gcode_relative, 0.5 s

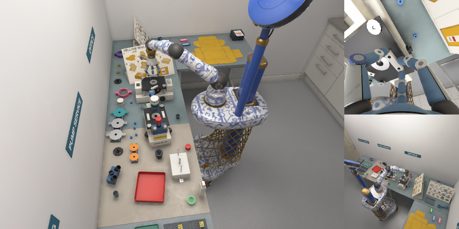R 470 -360 983, -1 0 -100, -87 -50 1, 40, tips 0 -41 147, -2 -1 142, -35 21 146. Base. Camera 505 1077 2093, -9 -66 -75, -99 13 0

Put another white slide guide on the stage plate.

G91 G1 X4.0 Y0.9 Z-10.7 A1.9 B-0.2 C-0.3 S24.7
